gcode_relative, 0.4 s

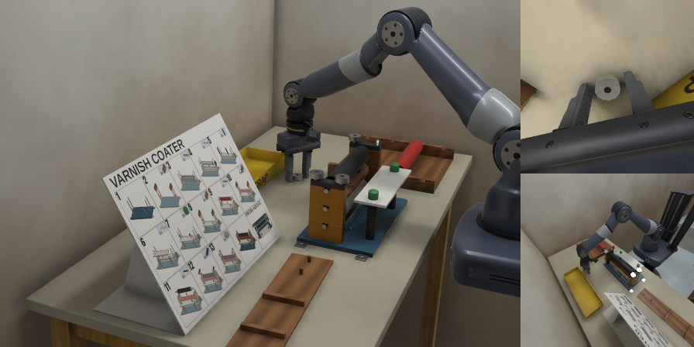R 621 -169 11, 1 0 -100, 51 86 0, 44. Base. Camera 14 1480 705, 37 -85 -37, -92 -40 2

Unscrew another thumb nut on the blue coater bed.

G91 G1 X-3.4 Y0.4 Z83.3 A0.0 B0.0 C-17.5 S43.9
